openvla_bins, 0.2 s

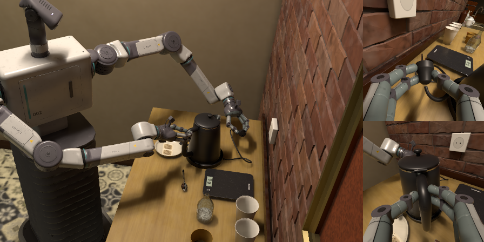R 23 53 1766, 78 2 62, 52 53 -67, 16, tips 0 -16 144, 12 15 146, -12 18 147. L 284 47 1917, 28 84 -46, -93 11 -36, 19, tips 0 21 144, 12 -19 146, -12 -12 146. Camera 1286, 5 -80 -60

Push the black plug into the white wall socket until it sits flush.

128 128 128 128 128 128 2 128 128 128 128 128 128 128 128 128 133 117 119 115 103 132 9 128 128 128 128 128 128 128 128 128
